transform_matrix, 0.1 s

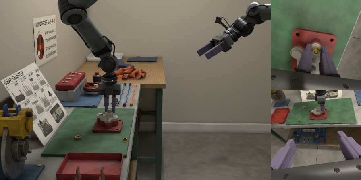R 408 -22 328, -19 81 -55, 98 22 -2, 94. L 374 388 81, 0 0 -100, -1 -100 0, 20. Camera -1254 200 566, 97 5 -23, 5 -100 0
right matrix: -0.104 0.976 -0.192 0.408 0.538 0.217 0.814 -0.022 0.836 -0.019 -0.548 0.328; gripper: 0.094
left matrix: 1.000 -0.014 0.000 0.374 -0.014 -1.000 -0.003 0.388 0.000 0.003 -1.000 0.081; gripper: 0.020

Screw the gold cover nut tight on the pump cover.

right matrix: -0.104 0.976 -0.192 0.408 0.539 0.217 0.814 -0.022 0.836 -0.019 -0.548 0.328
left matrix: 0.983 0.185 0.001 0.374 0.185 -0.983 -0.003 0.388 0.000 0.003 -1.000 0.081; gripper: 0.027
